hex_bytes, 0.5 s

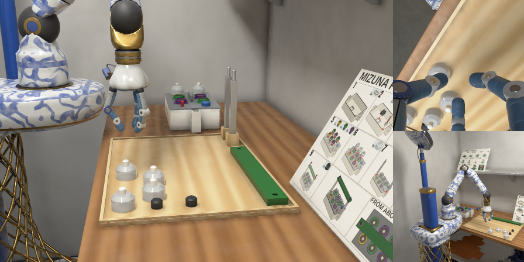R -157 272 991, 0 100 1, 96 0 27, 32, tips 0 -24 146, 21 12 146, -21 12 146. Base. Camera 394, 0 28 96, 100 0 0

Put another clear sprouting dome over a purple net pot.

5C67099597EE7F87FCC5C800800800800800800800800800800800800
